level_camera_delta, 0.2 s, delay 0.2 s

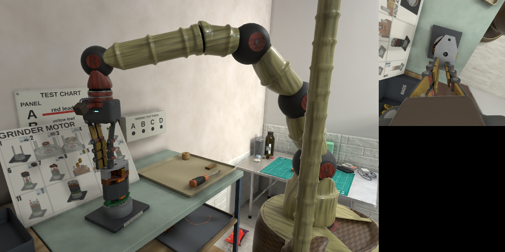R -241 250 638, 0 100 0, 97 0 -24, 15. Camera 440, 0 22 97, 100 0 0

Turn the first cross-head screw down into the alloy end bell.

R495501498500392500501
